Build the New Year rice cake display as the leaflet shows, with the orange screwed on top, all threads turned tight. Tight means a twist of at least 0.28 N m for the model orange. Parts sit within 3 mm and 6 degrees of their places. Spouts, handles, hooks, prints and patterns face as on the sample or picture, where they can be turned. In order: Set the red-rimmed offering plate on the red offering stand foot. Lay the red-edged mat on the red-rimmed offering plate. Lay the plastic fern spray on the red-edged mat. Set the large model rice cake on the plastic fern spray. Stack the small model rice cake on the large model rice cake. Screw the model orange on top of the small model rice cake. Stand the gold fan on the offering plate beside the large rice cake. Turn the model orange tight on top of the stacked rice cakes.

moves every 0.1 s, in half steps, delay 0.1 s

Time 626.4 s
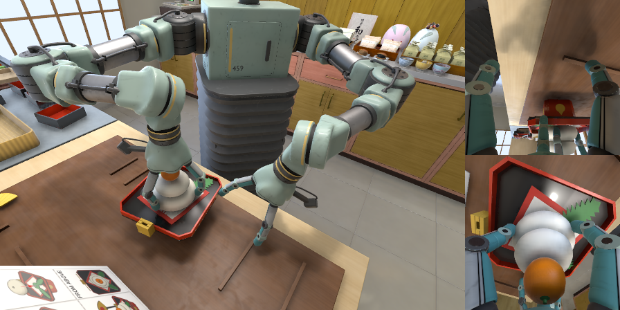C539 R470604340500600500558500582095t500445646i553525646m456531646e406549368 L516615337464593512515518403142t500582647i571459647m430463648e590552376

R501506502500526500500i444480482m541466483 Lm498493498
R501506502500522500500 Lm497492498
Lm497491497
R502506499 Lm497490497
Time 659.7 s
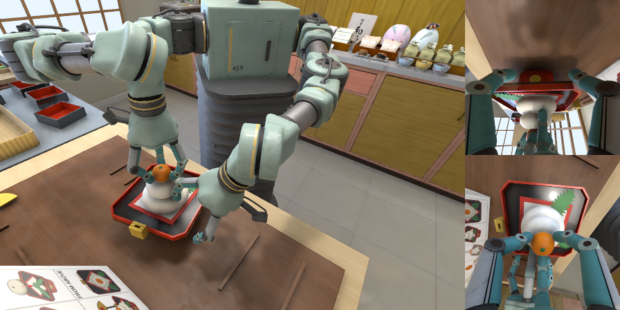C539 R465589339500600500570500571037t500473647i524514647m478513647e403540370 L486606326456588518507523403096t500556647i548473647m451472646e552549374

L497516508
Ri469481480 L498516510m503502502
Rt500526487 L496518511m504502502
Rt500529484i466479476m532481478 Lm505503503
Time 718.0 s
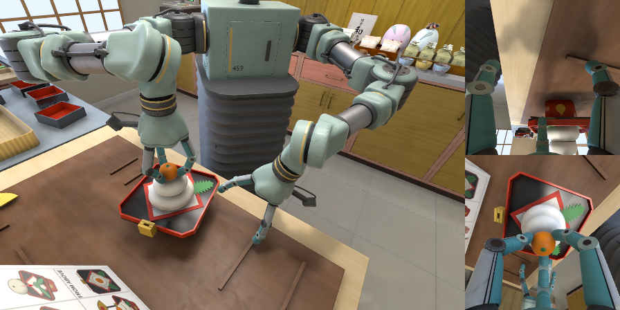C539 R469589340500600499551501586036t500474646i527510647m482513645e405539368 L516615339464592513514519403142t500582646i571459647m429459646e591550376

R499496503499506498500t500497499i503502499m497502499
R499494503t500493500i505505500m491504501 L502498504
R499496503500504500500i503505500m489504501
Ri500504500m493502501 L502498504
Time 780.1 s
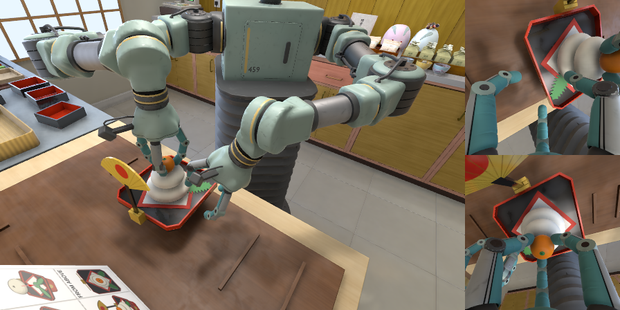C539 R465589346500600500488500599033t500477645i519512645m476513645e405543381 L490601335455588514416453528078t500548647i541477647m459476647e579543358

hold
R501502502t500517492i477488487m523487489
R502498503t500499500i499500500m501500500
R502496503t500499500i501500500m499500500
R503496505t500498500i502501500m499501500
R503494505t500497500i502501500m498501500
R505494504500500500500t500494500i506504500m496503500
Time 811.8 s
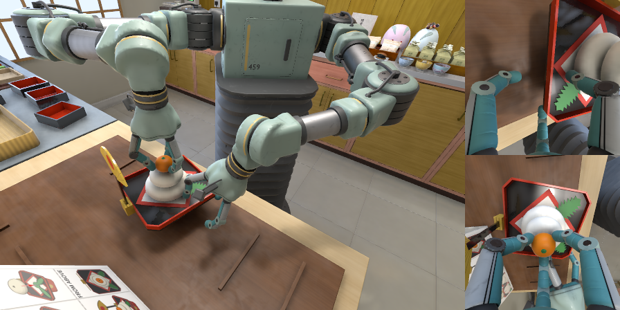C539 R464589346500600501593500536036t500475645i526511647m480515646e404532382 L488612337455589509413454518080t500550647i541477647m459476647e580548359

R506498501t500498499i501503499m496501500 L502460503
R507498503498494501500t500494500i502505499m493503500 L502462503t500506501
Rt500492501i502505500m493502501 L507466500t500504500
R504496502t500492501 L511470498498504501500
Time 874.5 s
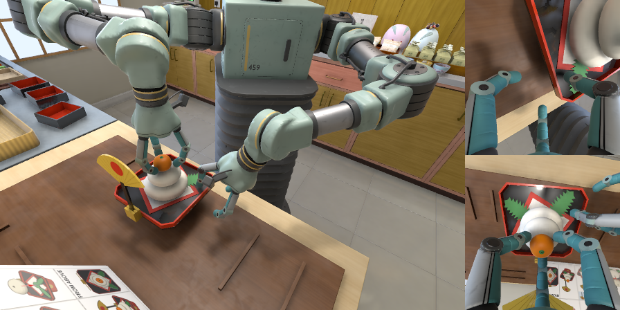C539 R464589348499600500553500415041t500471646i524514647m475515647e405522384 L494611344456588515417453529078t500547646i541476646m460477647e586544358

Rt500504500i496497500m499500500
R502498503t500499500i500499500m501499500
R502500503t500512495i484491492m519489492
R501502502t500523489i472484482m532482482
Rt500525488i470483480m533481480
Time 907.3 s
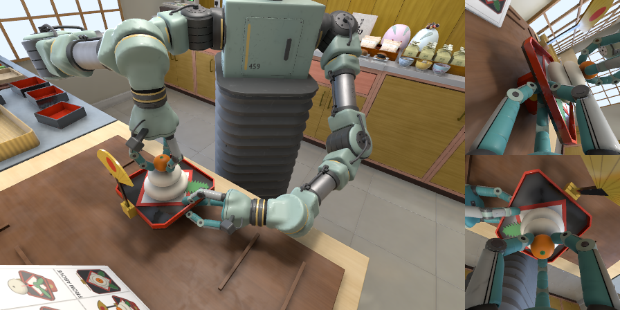C539 R463589347500600500424500565033t500476646i520512646m477513646e404542383 L479611335402512518488401503000t500513645i504497647m495497646e583591375

R499498506499644498500t500532480i461478468m540477469
R500498504499644498500
R500498504499644498500t500532481
R502498506500644500500t500530483i463479472m537478473
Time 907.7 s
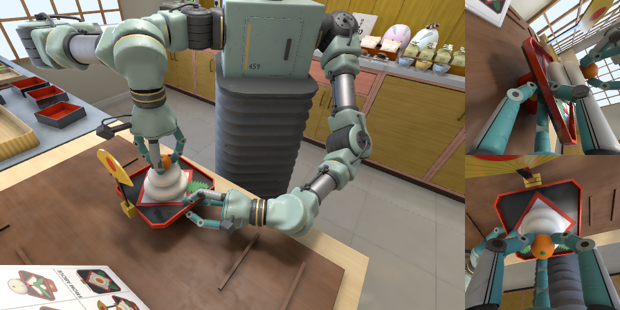C539 R463589347500600500494500600033t500477645i520512646m477513645e403537384 L478611335402512518488401503000t500513645i504497647m495497646e583591375

R502498506500644500500t500527486i466481476m534480477
R502498506500646500500t500527485i466481475m535480476
R503498505499646498500t500524488i469483479m532482480
R503498505500644500500
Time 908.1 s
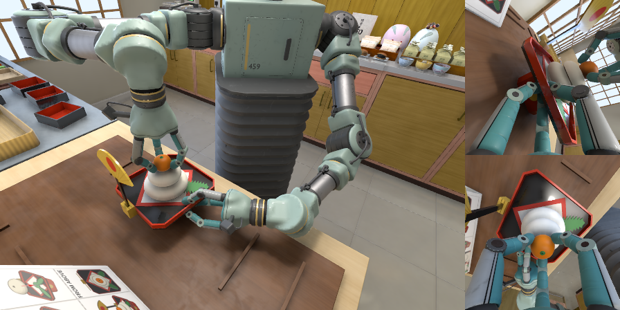C539 R463589347500600500568500573033t500477645i520512646m477513646e403533384 L478611335402512518488401503000t500513645i504497647m495497646e583591375

R503498505500644500500
R503498505500644500500
R505498504499644498500i469483480m531482481
R504498502499644498500t500523489i470484481m530482482 L502494503
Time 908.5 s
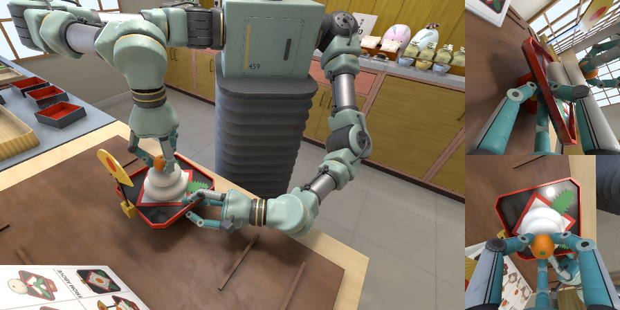C539 R463589348500600500600500502033t500477646i520512646m477514646e403528384 L478611335402512518488401503000t500513645i504497647m495497646e583591375

R504498502499644498500
R504498502500646500500t500526486i467482477m534480478
R504498502500646500500t500529484i464480473m537479474
R503498501500644500500t500532481i461478468m540477469
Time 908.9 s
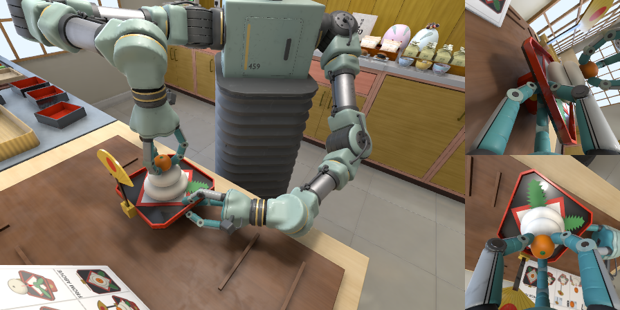C539 R463589348500600500571500429033t500477646i520512646m477513646e404524385 L478611335402512518488401503000t500513645i504497647m495497646e583591375

R503498501500644500500t500530483i463480472m537478473
R503498501500644500500i462480471m538478472
R503498501500644500500t500527485i465482475m535479476
R502498499499646498500t500524488i468483479m531481480
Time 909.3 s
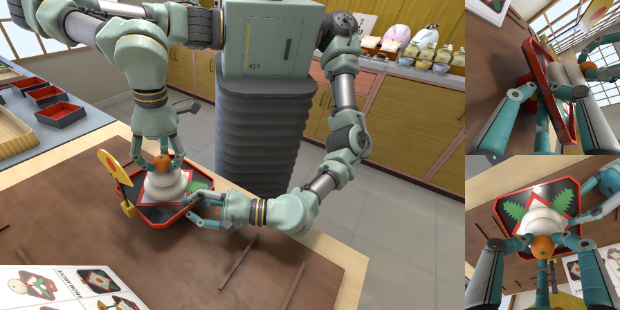C539 R464589348500600500498500400033t500477645i520512646m477513645e405519384 L478611335402512518488401503000t500512645i504497647m495496646e583591375

R502498499499646498500
R502498499500634500500t500528485i465481475m535480476
R501498502500610500500t500531482i462480470m538478471
R501498502498578501500t500532481i461479468m540477469
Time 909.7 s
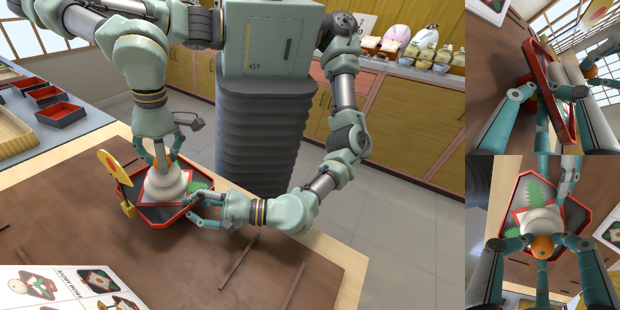C539 R464589347500600500427500432033t500477646i520512646m477513646e406514385 L478611335402512518488401503000t500512645i504497647m495496646e583591375

R501498502498544501500
hold
R501498502500506500500
hold
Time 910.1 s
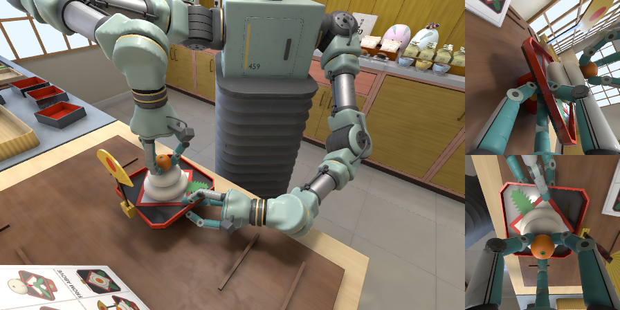C539 R464589347500600500408500460033t500477645i520512646m477513645e407512385 L478611335402512518488401503000t500512645i504497647m495496646e583591375

hold
Rt500517492i477488488m523487488
R502496503t500501500i499500500m501500500 L502496503
R502494503t500499500i501501500m499501500 L502498503
Rt500498500i502501500m498501500
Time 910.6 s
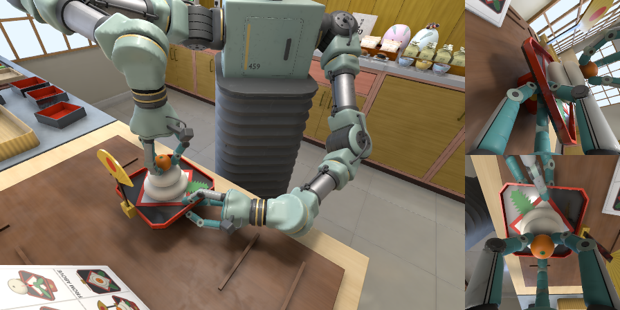C539 R464589347500600500408500461036t500475646i521513646m476514646e407512385 L478611335402512518488401503000t500512645i504497647m495496646e583591375

R502494503t500497500i502501500m498501500
Rt500493500i507504500m495503500
R500492504t500492500i507504500m495503500
R500494504500496500500t500494500m497502500
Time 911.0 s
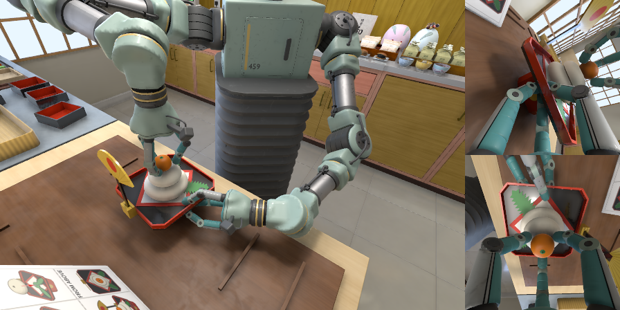C539 R464589347500600500408500461046t500470646i526515646m472516646e407512385 L478611335402512518488401503000t500513645i504497647m495497646e583591375

R501496502500476500500
R501496502500450500500
R501498502500414500500
R502496503498384501500 L502496503
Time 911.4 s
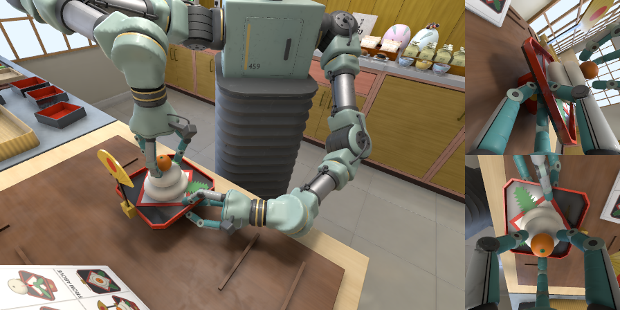C539 R463589347500600500415500447053t500466646i530517646m470517646e407512385 L478611335402512518488401503000t500513645i504497647m495497646e583591375

R502498503498362501500
R502496503499354503500
R501498502501350502500
R501496502501350502500
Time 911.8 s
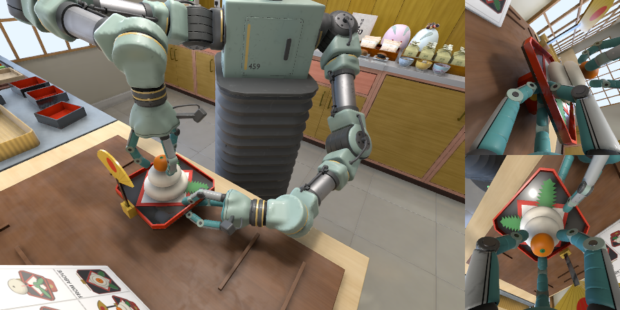C539 R463589347500600500473500404053t500465646i530517646m470517646e405517385 L478611335402512518488401503000t500513645i504497647m495497646e583591375

R501498502500350500500
R502496503500352500500
R502498503500352500500
R502496503499350503500
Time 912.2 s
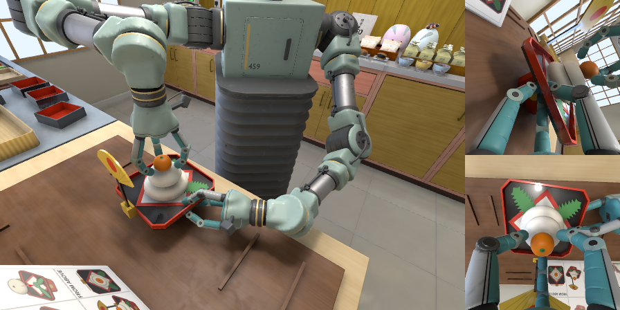C539 R463589347500600500553500415053t500465646i530517646m470517646e404522385 L478611335402512518488401503000t500513645i504497647m495497646e583591375

R502496503499350503500
R504496502498350501500
R502498503500350500500
R502498503500350500500
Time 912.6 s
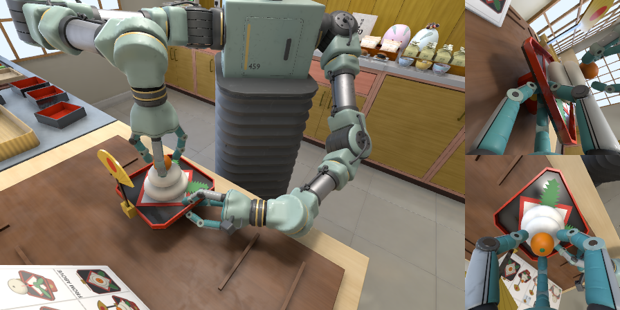C539 R463589347500600500598500483053t500465646i530517646m470517646e404526384 L478611335402512518488401503000t500513645i504497647m495497646e583591375

R501498502501350502500
R501496502499352503500
R501496502499352503500
R502496503498352501500
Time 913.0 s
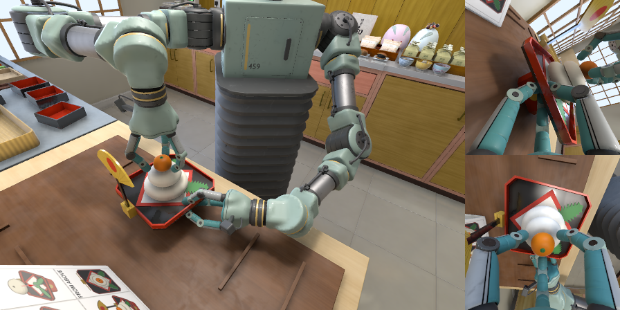C539 R463589347500600500579500561053t500465646i530517646m470517646e404531384 L478611335402512518488401503000t500513645i504497647m495497646e583591375

R502498503500350500500
R502498503500350500500
R501498502501350502500
R503496501499354503500
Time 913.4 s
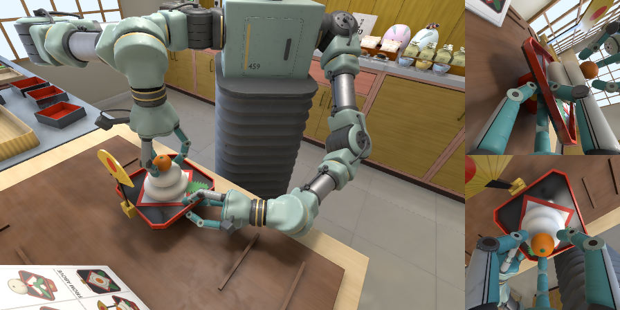C539 R463589347500600500508500600053t500465646i530517646m470517646e404536383 L478611335402512518488401503000t500513645i504497647m495497646e583591375

R504496502498374501500
R502496503500400500500
R502496503500438500500
hold
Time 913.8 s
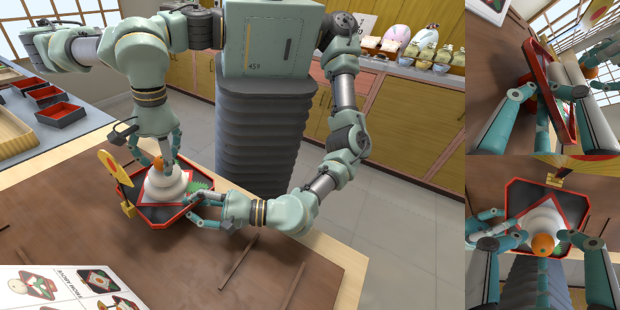C539 R463589347500600500443500582053t500465646i530517646m470517646e404540383 L478611335402512518488401503000t500513645i504497647m495497646e583591375

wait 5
R502498503
L502494503
hold
R501498502
hold
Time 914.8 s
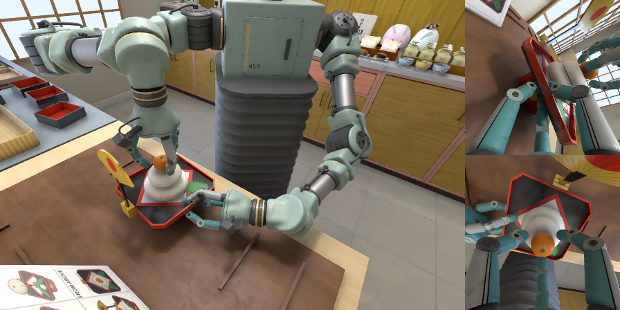C539 R463589347500600500437500577053t500465646i530517646m470517646e404541383 L478611335402512518488401503000t500513645i504497647m495497646e583591375

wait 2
Rt500503500i497498500m503498500
Rt500504500i496498500
Ri496498500m503498500
Rt500504500i496498500m503498500
Rt500504500i496498500m503498500
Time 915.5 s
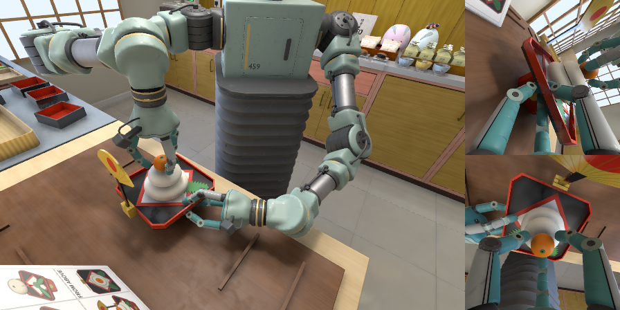C539 R463589347500600500437500577046t500469646i527516646m473516646e404541383 L478611335402512518488401503000t500512645i504497647m495497646e583591375

Ri496498500m503498500
Rt500504500i496498500m503498500
Rt500504500i496498500m503498500
Rt500499500i499499500m500500501
Rt500512495i483490492m516491493
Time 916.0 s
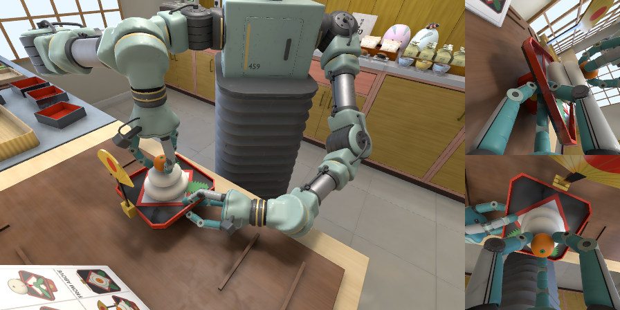C539 R463589347500600500437500577038t500473647i523514647m476514647e404541383 L478611335402512518488401503000t500512645i504497647m495497646e583591375

Rt500525487i468481479m532482480
Rt500534480i460477467m540477468
Rt500532481i461477468m539478469
Rm538478470
hold
Rt500531482
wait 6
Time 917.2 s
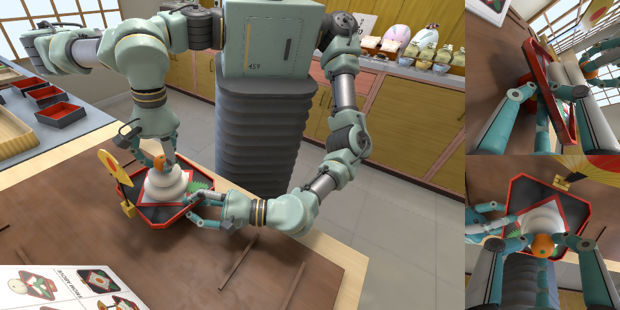C539 R463589347500600500437500577033t500476645i521513646m478513645e404541383 L478611335402512518488401503000t500513645i504497647m495497646e583591375

R502494503
R502492503
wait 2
R502500503500518500500 L503496505500498500500
R502504503500538500500 L504496507500496500500
R502506503500570500500 L505496508500492500500
R501504502500594500500 L506494510500490500500
R499504503500610500500 L506494510500488500500
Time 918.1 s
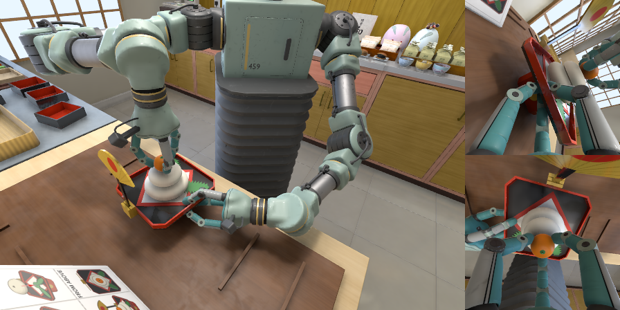C539 R463589347500600500450500587033t500476645i521513646m478513645e404540383 L479611335402512516488401502000t500513645i504497647m495497646e585592376

R499504503500616500500 L508494512500488500500
R499504503500618500500 L508496512500488500500m533520466
R498504501500620500500 L508496512501488502500
R498504501500620500500 L508494512499488503500
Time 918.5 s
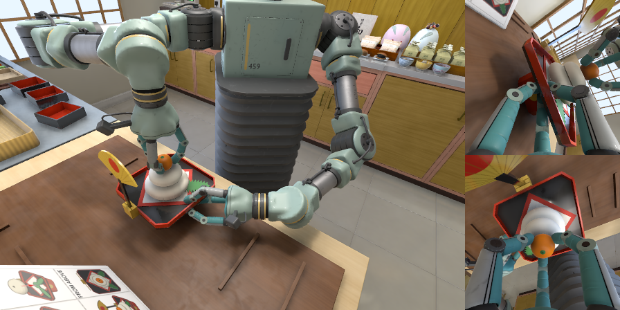C539 R463589348500600500509500600033t500476645i521513645m479513645e404537383 L479611336401513510487401501000t500512645i504497647m495496646e589594378

R498504501500620500500 L508494512499488503500
R498504501500620500500 L508494512498486501500
R500504500500620500500 L508494512500488500500
R500504500500622500500 L508494512500490500500
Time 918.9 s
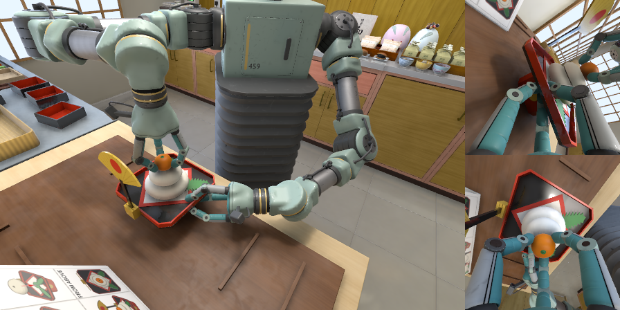C539 R463589348500600500568500573033t500476645i523512646m480515645e403533384 L480611337401512503488401501000t500512645i504497647m495496646e593597380

R500502500498622501500t500529483i458481469m533472471 L508494509500492500500
R498502501498622501500m531471472
R498502501497620499500i455484469m529470473
R498502501499620498500
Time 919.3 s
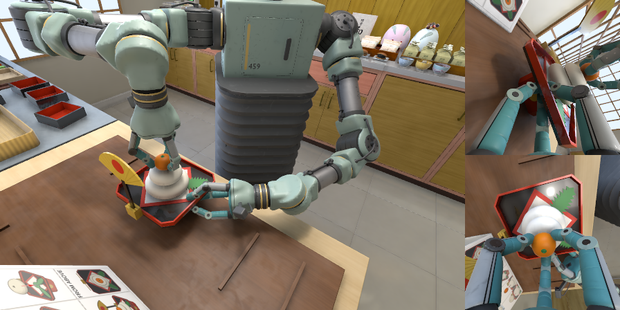C539 R463590348499600500599500516033t500477644i526508645m484517644e404529384 L480611338401512498488401500000t500512645i504497647m495496646e595598382

R499502503499618498500
R501502502500604500500i454486468m528469472
R501502502498582501500
R500502500498552501500
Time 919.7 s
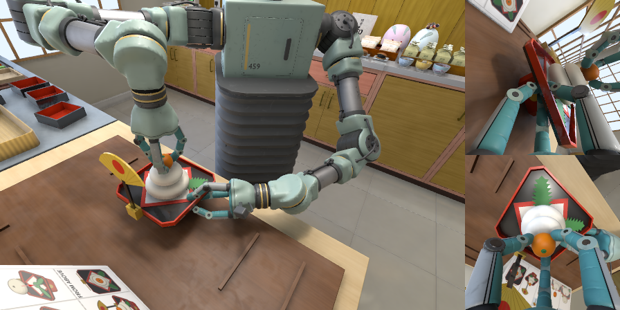C539 R463590348500600500589500454033t500476645i525509646m483516645e404526384 L481611338401512498488401500000t500512645i504497647m495496646e596598382

R498502501498528501500
hold
hold
hold
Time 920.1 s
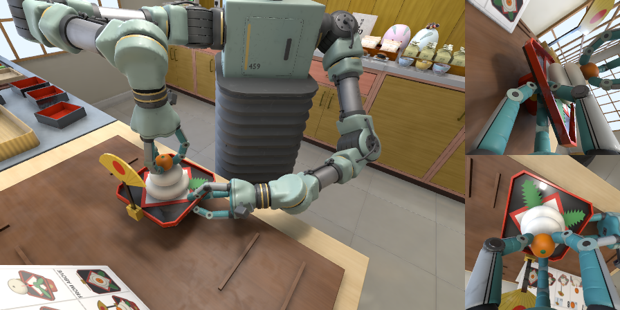C539 R464590348500600500577500436033t500476645i522512645m479513645e404525384 L481611338401512498488401500000t500512645i505497647m495496646e596598382

hold
Rt501530483i460481469m535474470
hold
Rt501530483i461480470m536475470
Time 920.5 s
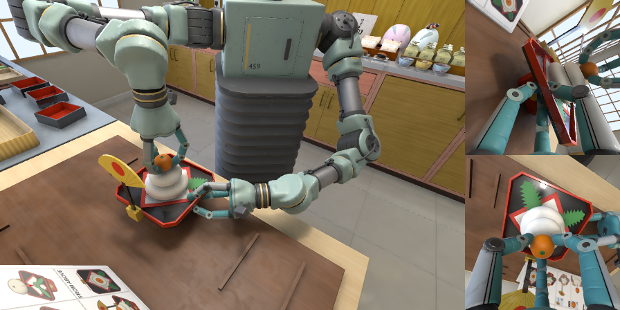C539 R464589348500600500576500435033t500476645i519514645m477511645e404525384 L481611338401512498488401500000t500512645i505497647m495496646e596598382

hold
hold
R500504500500514500500
R500504500500528500500t501530483i462479470m537475470
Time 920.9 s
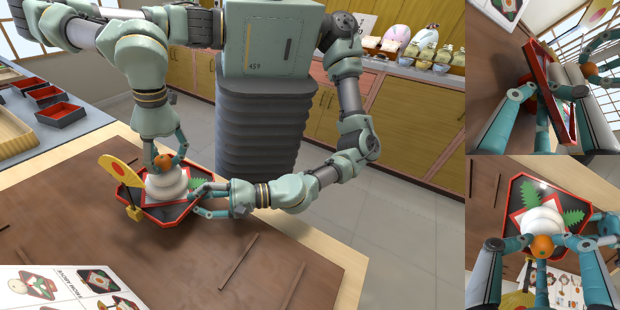C539 R463589348500600500576500435033t500476645i519514645m477511645e404525384 L481611338401512498488401500000t500512645i505497647m495496646e596598382

R500502500500542500500
R498502501498548501500
R498502501498548501500
R499502503498546501500
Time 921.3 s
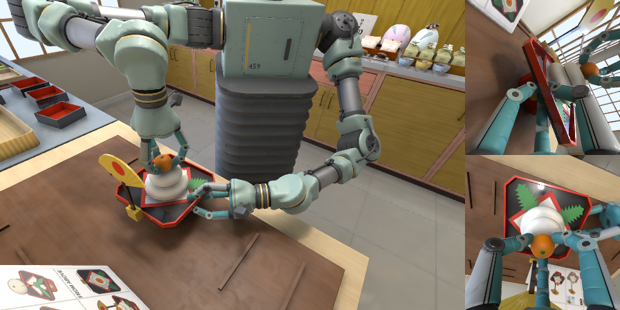C539 R464590348500600500564500423033t500476645i522511645m479514645e404524384 L481611338401512497488401500000t500512644i505497647m495496646e596598382

R501502502500536500500t501530483i457485469m531470471
R502502503500526500500
R502502503500518500500t501530483i454488469m528468472
R501502502500516500500
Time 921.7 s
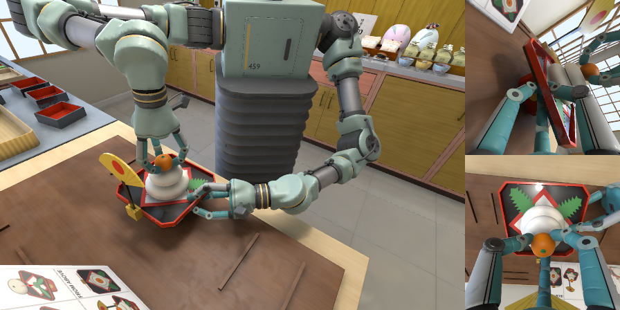C539 R463590348500600500548500412033t500476645i525507645m484516644e404523384 L481611338401512497488401500000t500512644i505497647m495496646e596598382

R501496502500496500500t501531483i453490469m526467472 L502496503
hold
Rt501531483i452491468m526466472
hold
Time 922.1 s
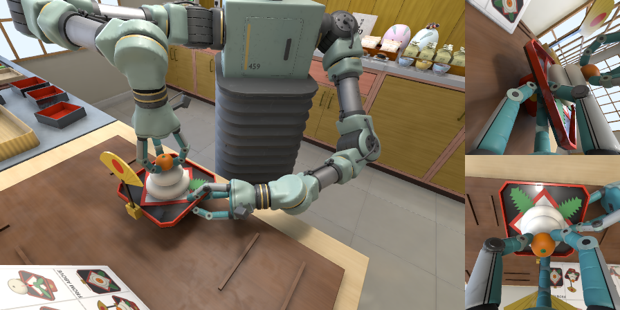C539 R464589348500600501548500412033t500476645i525508645m483515644e404523384 L481611338401512498488401500000t500512644i505497647m495496646e595598382

Rt501531482m526466471
R500500500498508501500t501531482m526465471
R497506499498518501500t501531482i453490468
R497510499497530502500t501531483i452491468m526465471
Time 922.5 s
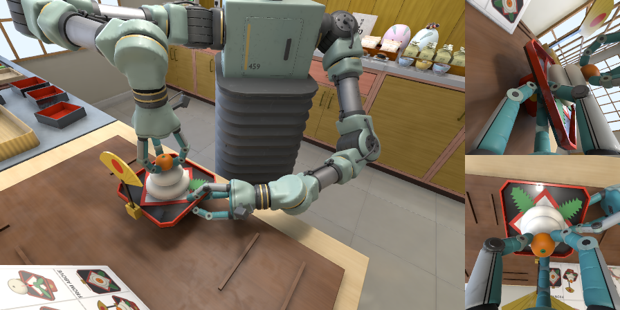C539 R464589348500600500549500413033t500475645i524509645m482515645e404523384 L481611337401512498488401500000t500512644i505497647m495496646e595598382

R497508499498540501500t502531483m526464471
R497508499498548501500t502531483i451492468m525464471 L502496506500500500500
R501498502500500500500t502531483i451494468m524462471 L501496502
Rt502531483i450496467
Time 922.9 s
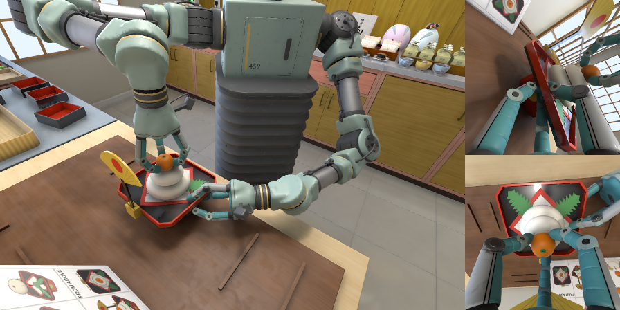C539 R464590348500600500533500406033t500476645i526506645m485516644e404522384 L481611337401512497488401500000t500512644i505497647m496496646e595598382

Rt502531483i449496467m522460471
Rt502531482
Rt502531482i451494467m525461470
Rt502531482 L504498507
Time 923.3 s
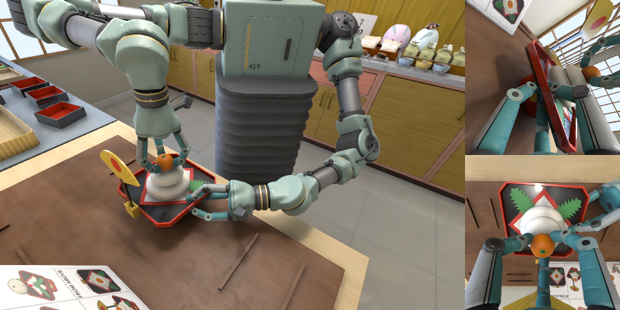C539 R464590348500600500543500410033t500475645i523509645m481515645e404522384 L480611337401512497488401500000t500512644i505497647m496496646e595597381

R498500501498498501500t502531482i451494467
R500504500498488501500t502531482i451495467m525461469
R500504500499476503500t502531482
R499504498499466503500t502531482
R497504499499458503500t502531482i453494468
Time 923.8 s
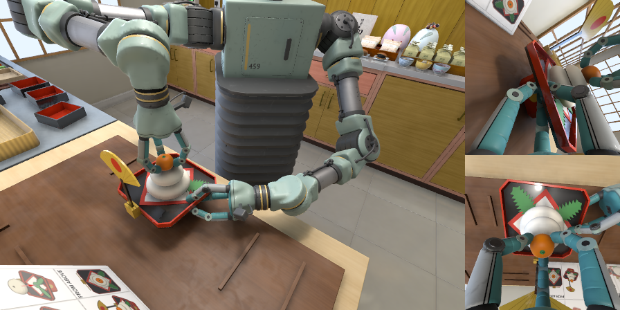C539 R464590348500600500549500413033t500475645i521510645m479513645e404523384 L480611337401512497488401500000t500512644i505497647m496496646e595597381

R496504498498454501500t502531482m529463468
R496506498500452500500t502531482i458491470m532465468
R496506498500452500500t502531483i461490472m534467469
R496506498501450502500t502531483i464488473m536470469
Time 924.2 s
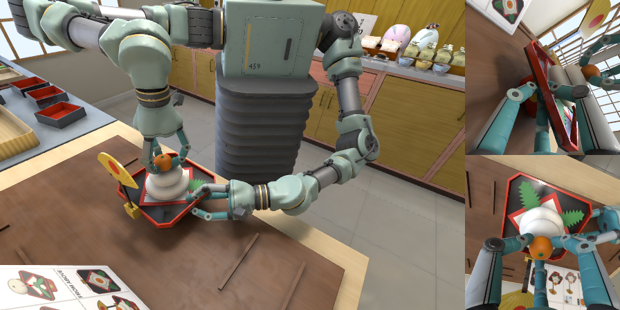C539 R465589348500600499571500429033t500476645i514515644m472508645e404524384 L480611337401512497488401500000t500512645i505497647m496497646e595597381

R496506498499450503500t502531483i466486475m538472469
R498506497498450501500t502530483i469483476m540475469
R498504497498450501500t502530483i473482478m542478470
R500504496500448500500t501530483i476480479m545481470
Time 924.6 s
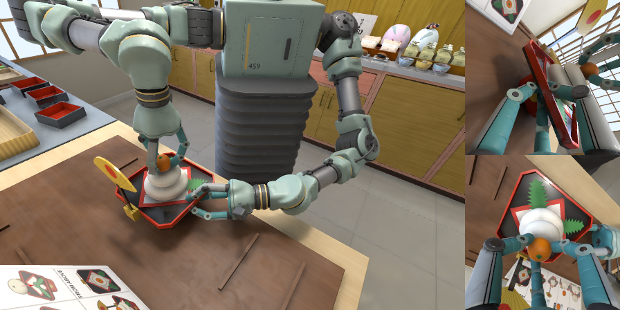C539 R464590348499600500588501452035t500476644i507519642m468502645e404526384 L480611337401512497488401500000t500512645i505497647m495497646e595597381

R501504497500448500500t501530483i478478480m546483470
R503504498502446499500t501530483i480476480m547485470
R503502501502446499500t501530483i481475480m549487470
R503502501501446497500i483473481m550490471
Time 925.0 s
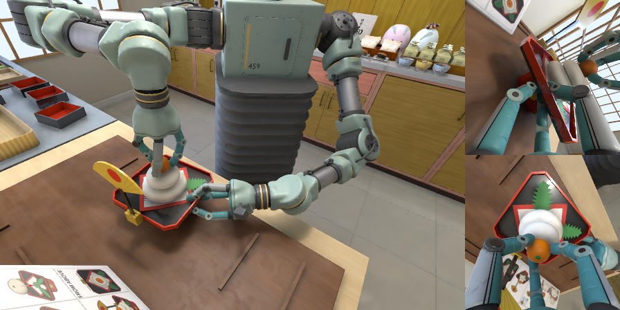C539 R464590348498600499598501479036t500477644i504519641m465499644e404527383 L481611337401512497488401500000t500512644i505497647m495497646e595597381

R503500501501444497500i485472481m552493470
R506500501501444497500i486471481m554495470
R508500505502442499500i488469482m555498470
R508500505502442499500t499529483i490467482m557500469
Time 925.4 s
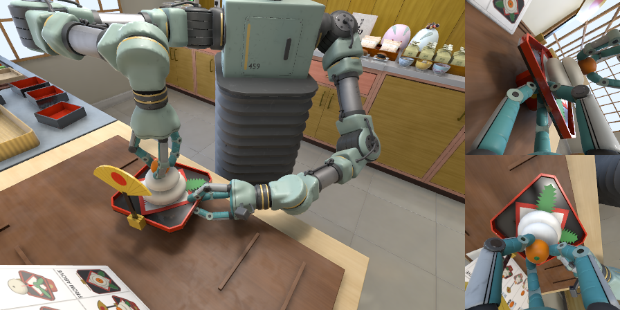C539 R463590347499600499600501507036t500478644i501519640m463495643e404529384 L481611337401512497488401500000t500512644i504497647m495496646e596598382

R509500506502440499500t499528484i492465482m559502469
R508500509503448498500t499527484i494463481m560503467
Rt498526485i495460482m561505467
Rt498523486i498456481m563507466 Lt500475484
